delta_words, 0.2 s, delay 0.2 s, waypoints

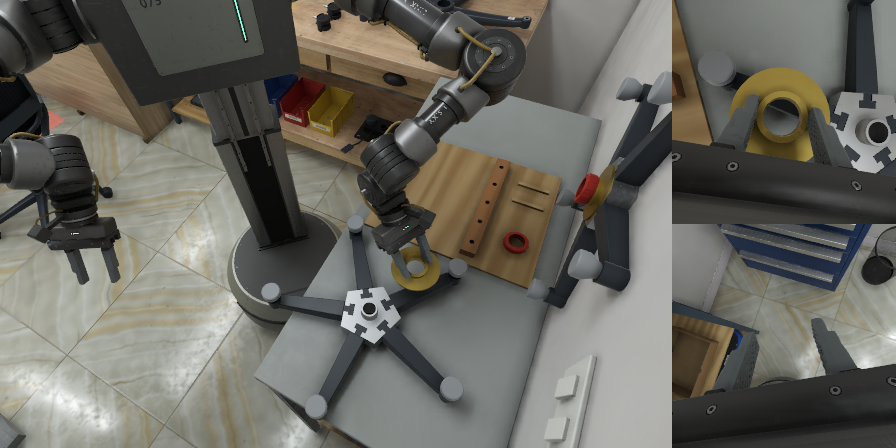R -533 711 360, 2 82 -57, -100 0 -3, 56. L 121 776 399, 35 82 -44, -82 4 -57, 51. Camera 884, -6 83 55, 100 7 0

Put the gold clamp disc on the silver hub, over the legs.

R away 1 tipaway 0 L left 81 down 1 near 62 tipnear 1 cw 3 tipleft 1 close 13
